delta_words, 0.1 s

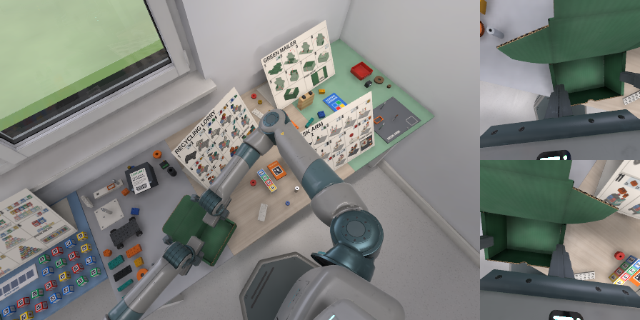R -165 1105 236, 0 100 1, 51 -1 86, 0. L -253 1103 83, 5 99 9, 51 -10 85, 0. Base. Camera 1197, -7 91 41, 100 8 0

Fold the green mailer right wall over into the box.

R right 1 down 13 away 1 tipaway 0 open 1 L left 1 away 1 tipaway 0 open 5 B500500500
